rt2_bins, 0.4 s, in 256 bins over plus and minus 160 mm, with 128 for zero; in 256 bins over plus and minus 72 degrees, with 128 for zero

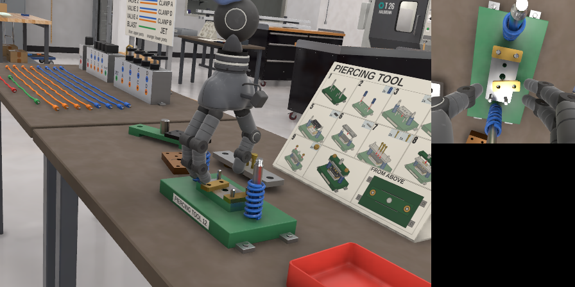R 794 -245 85, 0 0 -100, -96 -27 0, 70, tips 0 -47 177, 15 45 178, -15 45 178. Base. Camera 427 -1002 360, 41 87 -27, 91 -40 10

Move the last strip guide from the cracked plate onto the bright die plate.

0 129 128 110 128 128 132 142 128 131 128 128 125 128 128 125 128 128 128 128
